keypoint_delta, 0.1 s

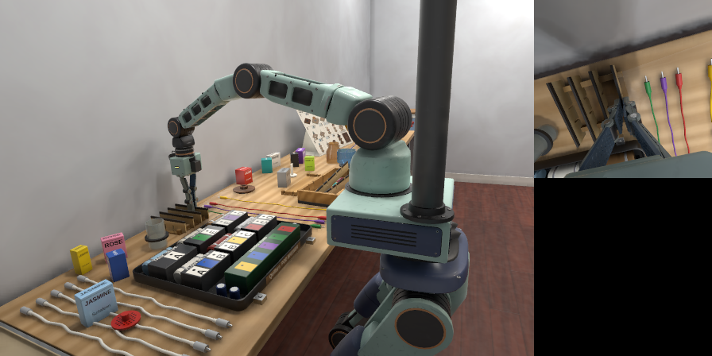R -295 427 1195, 0 100 1, 47 0 88, 3. Base. Camera 1235, -2 28 96, 100 7 0

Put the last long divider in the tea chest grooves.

R500494500502501504498501496 B500500500
